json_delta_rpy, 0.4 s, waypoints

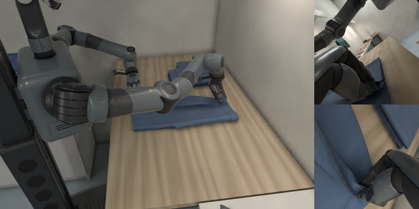R 743 -53 39, 17 -48 -86, 36 85 -40, 1, tips 17 33 125, 24 50 125, 6 51 125, -13 48 121. L 373 157 42, -12 -52 -84, 20 82 -54, 0, tips 14 -36 123, 24 -50 125, 6 -52 125, -13 -49 121. Base. Camera 76 -790 705, 33 74 -58, 90 -44 -4

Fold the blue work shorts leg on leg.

{"right": {"position": {"x": 0.1, "y": 0.2, "z": 0.3}, "rotation": {"roll": 3.4, "pitch": -1.1, "yaw": 0.0}, "grip": 0.60, "thumb": {"thumb_x": 0.1, "thumb_y": -25.0, "thumb_z": -1.1}, "index": {"index_x": 2.9, "index_y": 31.4, "index_z": 0.4}, "middle": {"middle_x": 0.0, "middle_y": 33.1, "middle_z": -0.5}, "ring": {"ring_x": -2.9, "ring_y": 32.1, "ring_z": 0.9}}, "left": {"position": {"x": 0.4, "y": -0.5, "z": 0.3}, "rotation": {"roll": 5.2, "pitch": -1.2, "yaw": 0.4}, "grip": 0.58, "thumb": {"thumb_x": 2.9, "thumb_y": 27.4, "thumb_z": 0.2}, "index": {"index_x": 3.3, "index_y": -33.3, "index_z": -0.5}, "middle": {"middle_x": 0.0, "middle_y": -26.8, "middle_z": -0.1}, "ring": {"ring_x": -2.8, "ring_y": -31.4, "ring_z": 0.2}}, "base": {"forward": 0.1, "left": 0.0, "turn_left": 0.0}}
